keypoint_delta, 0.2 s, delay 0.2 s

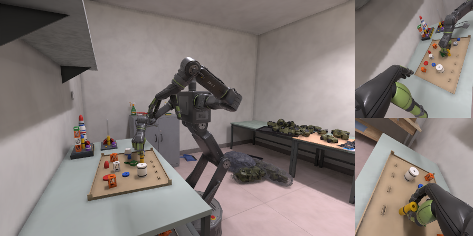R -235 380 1005, 0 100 -1, -5 -1 -100, 19, tips 15 29 124, 24 62 126, 6 63 125, -10 40 62, -21 39 56. L -49 95 681, -1 100 1, 96 1 -26, 96, tips 15 12 123, 21 -106 124, 4 -106 125, -13 -107 122, -28 -104 102. Base. Camera 459, 0 15 99, 100 0 0

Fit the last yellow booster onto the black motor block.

R492478509500499485500499514t501515496i499492497m500493498r500501495l500501497 L500500500 B500500500
